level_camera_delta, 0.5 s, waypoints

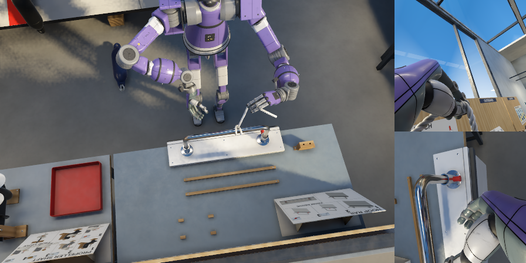R -17 1442 664, 70 29 -65, -45 89 -8, 60, tips 15 9 125, 21 84 125, 4 84 125, -12 85 122. L 200 1246 614, -87 34 -35, 21 91 35, 0, tips 14 -45 125, 22 -50 126, 5 -40 122, -12 -47 122. Base. Camera 1689, -3 93 37, 100 3 0

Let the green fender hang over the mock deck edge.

R496500508496493504501t500499500i500501500m500500500r500500500 L505515470507495490500t507456472i496528485m501506495r500500500 B500500500
